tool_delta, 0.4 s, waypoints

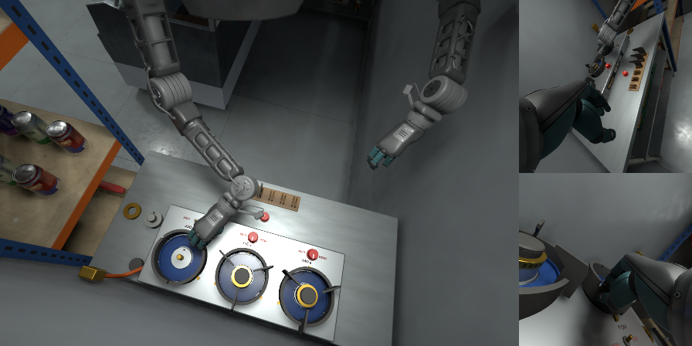R -137 799 122, -36 88 -32, -62 -48 -62, 2, tips 17 38 123, 20 58 126, 3 53 125, -13 55 121. L 388 661 350, 11 99 -13, 82 -2 57, 36, tips 15 -22 124, 24 -72 126, 7 -72 126, -10 -40 66. Base. Camera 917, 4 91 41, 100 -4 0

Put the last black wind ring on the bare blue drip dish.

R500497502494501498498t504534481i500476489m501490494r501495498 L499500500500500500499t500501500i500500500m500500500r500500500
